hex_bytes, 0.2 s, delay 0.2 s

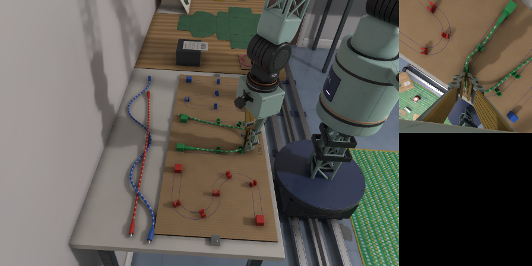R 196 727 707, 0 100 0, -43 0 90, 6. Camera 757, 3 70 72, 100 -4 0

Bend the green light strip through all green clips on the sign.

8007FF800800800800E27
